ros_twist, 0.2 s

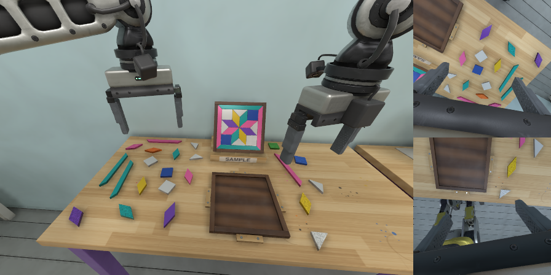R 295 -275 1134, 0 0 -100, 0 -100 0, 110. L 452 26 1149, 0 0 -100, 0 100 0, 110. Base. Head -14 34. Camera 126 -21 1316, 81 -20 -55, -24 -97 0

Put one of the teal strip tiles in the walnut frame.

right_twist: {linear: {x: 0.000, y: 0.000, z: 0.000}, angular: {x: 0.00, y: 0.00, z: 0.00}}
right_gripper: {position: 0.110}
left_twist: {linear: {x: 0.000, y: 0.000, z: 0.000}, angular: {x: 0.00, y: 0.00, z: 0.00}}
left_gripper: {position: 0.110}
cmd_vel: {linear: {x: 0.215, y: -0.011}, angular: {z: -0.56}}
head: {pan: 0.00, tilt: 0.00}
